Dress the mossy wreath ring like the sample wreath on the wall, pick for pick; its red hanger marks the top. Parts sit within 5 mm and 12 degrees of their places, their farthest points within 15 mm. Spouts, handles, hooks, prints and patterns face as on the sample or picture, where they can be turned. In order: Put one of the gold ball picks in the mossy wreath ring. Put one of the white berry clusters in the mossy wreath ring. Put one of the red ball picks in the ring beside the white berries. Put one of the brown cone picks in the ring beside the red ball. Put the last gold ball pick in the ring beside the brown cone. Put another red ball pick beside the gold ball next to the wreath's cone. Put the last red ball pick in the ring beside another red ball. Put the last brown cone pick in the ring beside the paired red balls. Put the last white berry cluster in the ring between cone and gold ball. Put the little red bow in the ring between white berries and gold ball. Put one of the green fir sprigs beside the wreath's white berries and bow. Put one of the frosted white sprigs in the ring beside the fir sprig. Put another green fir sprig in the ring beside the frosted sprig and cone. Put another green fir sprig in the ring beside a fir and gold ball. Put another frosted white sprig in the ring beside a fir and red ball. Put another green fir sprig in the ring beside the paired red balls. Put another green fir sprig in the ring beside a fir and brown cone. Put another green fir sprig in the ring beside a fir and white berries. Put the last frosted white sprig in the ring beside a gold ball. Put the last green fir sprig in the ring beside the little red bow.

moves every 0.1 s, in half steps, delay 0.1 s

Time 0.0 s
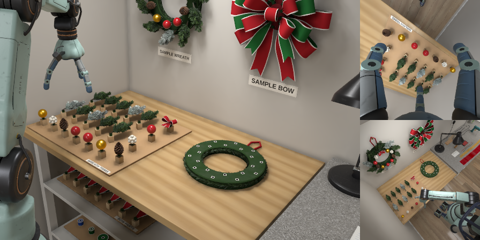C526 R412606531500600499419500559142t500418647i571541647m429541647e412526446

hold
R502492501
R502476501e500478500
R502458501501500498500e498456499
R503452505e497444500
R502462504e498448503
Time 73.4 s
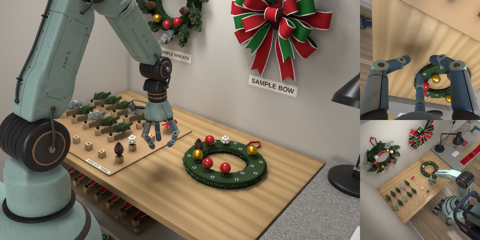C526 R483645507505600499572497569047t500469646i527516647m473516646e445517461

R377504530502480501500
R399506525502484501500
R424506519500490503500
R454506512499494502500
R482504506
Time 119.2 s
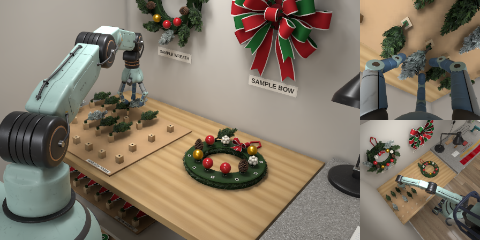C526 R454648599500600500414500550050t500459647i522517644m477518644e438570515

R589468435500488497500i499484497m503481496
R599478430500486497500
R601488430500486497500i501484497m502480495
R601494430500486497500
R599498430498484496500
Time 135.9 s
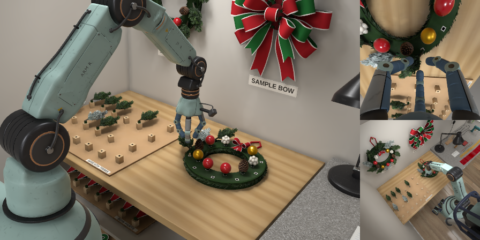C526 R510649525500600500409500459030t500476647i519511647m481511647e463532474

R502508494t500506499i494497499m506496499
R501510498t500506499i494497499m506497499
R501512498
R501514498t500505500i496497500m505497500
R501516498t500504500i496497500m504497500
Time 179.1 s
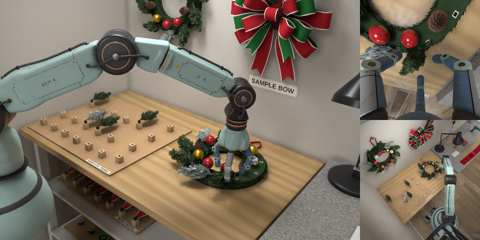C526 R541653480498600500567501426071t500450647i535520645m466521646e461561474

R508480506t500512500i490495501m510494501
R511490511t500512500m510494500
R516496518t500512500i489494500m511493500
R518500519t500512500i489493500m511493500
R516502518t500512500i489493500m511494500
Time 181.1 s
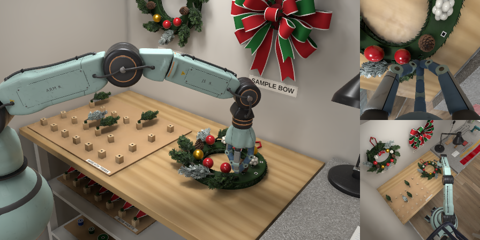C526 R548656487500600500567500426000t500492648i506503647m494504648e464571477

Rt500527481i466481469m534480469
Rt500528479i464480465m535480465
R500512500i465481466m535480466
R500502500
R499490502t500527480
R498474503500498500500
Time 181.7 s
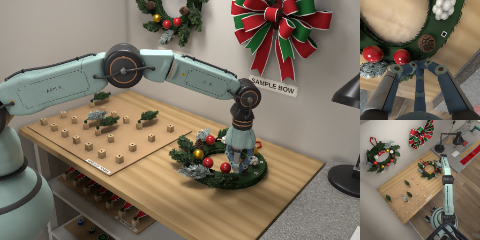C526 R548657487500600500567500426000t500494646i505502647m495503647e464571477

R490460510500494500500
R467462532500484500500
R447470557500474500500t500526481i466481467m534481467
R428478578500462500500t500512490i480489482m520488482
R415486591500452500500t500482500i511506498m489506498
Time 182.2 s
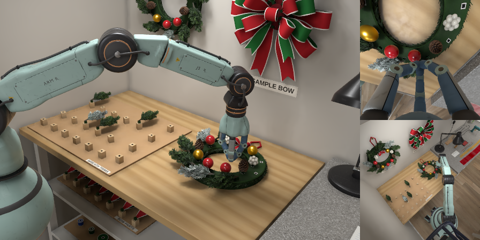C526 R542648494500600500575500434000t500494646i505502647m495503647e459560480

R410492595500446503500t500462500i534519500m466519500
R412496596500444503500t500465502i532519502m467519502
R413498594502442501500t500473501i530518502m470517502
R412500596502436501500i514509500
R412500596502434501500
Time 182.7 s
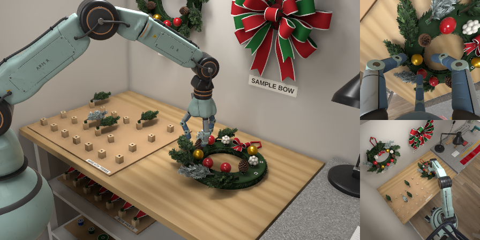C526 R517646520500600501598500479065t500457647i535519647m465519647e445543492

R412500596502434501500m498502500
R413500594502432501500
R412500596503430500500
R410500595503428500500t500501500i499500500m501500500
R411502593502428501500
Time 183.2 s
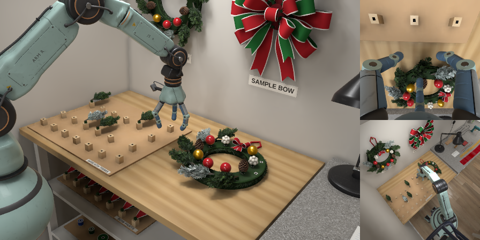C526 R493646546500600502590500544078t500453647i541523647m459523647e432536504

R413502594502430501500
R412500596503428500500
R412498596503426500500
R412500596503428500500
R412502596504430498500
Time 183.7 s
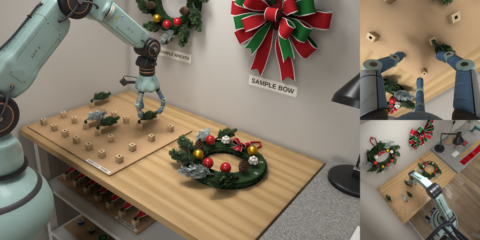C526 R468646573499600502541498591077t500453647i540523647m459523647e421536515

R412500596504430498500
R413500594503432500500
R410500595503432500500
R412500596504436498500
R413500594504440498500
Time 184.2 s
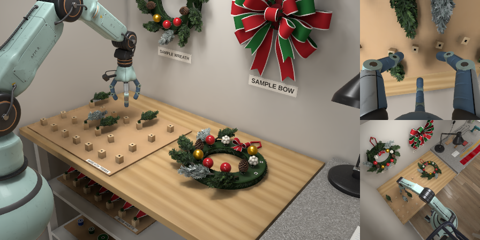C526 R443646599498600504475496597077t500453647i540523647m459523647e410541528

R412502596503440500500
R410502597503442500500
R413506594504448498500
R415508591504452498500
R431512575502462497500
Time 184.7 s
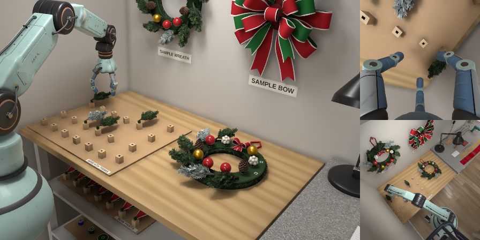C526 R419647625497600504427495569077t500453647i540523647m459523647e399555543

R447516557501474498500
R471512530503488500500
R489508511
R499502502502500501500
hold
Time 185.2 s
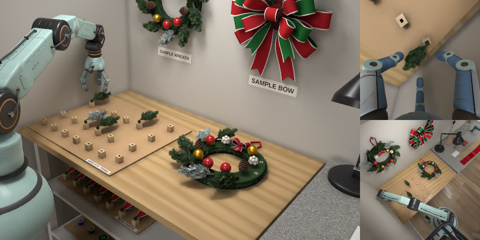C526 R406650638498600505414495551077t500453647i540523647m459523647e393570551

hold
hold
hold
R503512500
R503524502t500505500i496498500m504498500
R503532502
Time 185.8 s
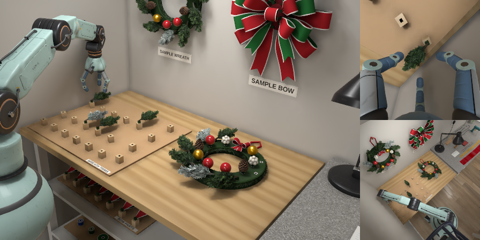C526 R407651638497600505414495552077t500453647i540523647m459523647e394570551

R502530501t500505500i495498500m504498500
R500524500t500505500i495498500m505497500
R500518500t500505500i495497500
R500510500t500505500i496497500m505497500
R500506500t500504499i496497499m505497499
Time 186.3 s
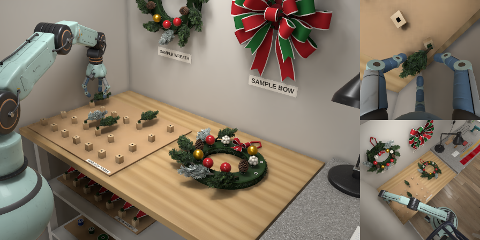C526 R407658639497600505415495552065t500460647i535521647m465521647e394574552

Rt500511497i487491496m514491496
Rt500519494i478486491m523485491
Rt500521493i476485490m524483490
Ri480485491m521483491
Ri488485495m512483494
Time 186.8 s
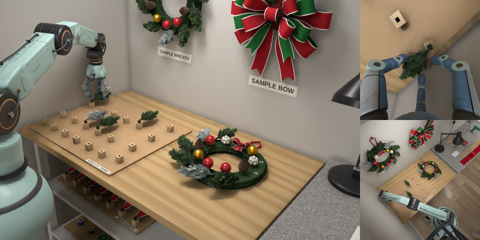C526 R407658638497600505414495552053t500461646i525519644m475521645e394574552

Ri491485495m510482494
R500498500i491484495m509481494
R500482500
R503462500i492483495m509481494
R509438492500504500500
R519428479500512500500i494484495m508481494
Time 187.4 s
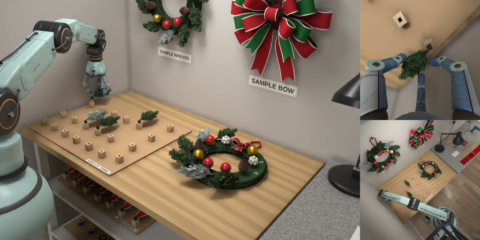C526 R407653638497600505415495552052t500459646i523518644m475519645e394572551

R540428455499528502500
R563440430498544503500i495484496m507481495
R579458412495560503500
R584474406495570503500i496484497m506481495
R584486406495576503500
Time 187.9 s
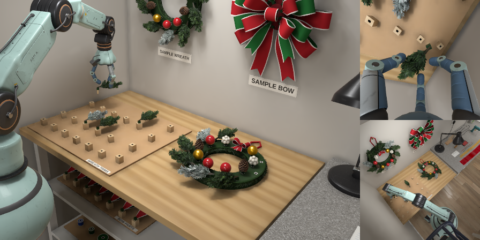C526 R423637621497600504442495581052t500458647i524517644m474517645e400551540

R586492405493582502500i497484497
R586498405493586502500
R584500406493586502500i498484496m505482495
R586500405493590502500
R588500404493592499500i499483496
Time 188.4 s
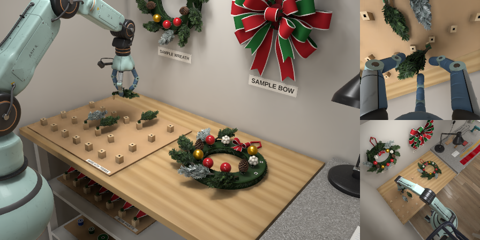C526 R446636595497600501518499598052t500458647i524516645m474517645e409538525

R586500405493590499500
R586500405494590498500
R584500406494588498500
R586500407494584498500
R587502406495582496500
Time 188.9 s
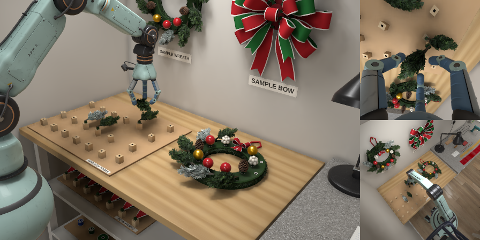C526 R470636569498600498587503550052t500457647i524515645m474516645e418533513

R584502406495578496500
R582502409497568498500
R576504417497556498500
R558506436497542498500
R537506460497526498500
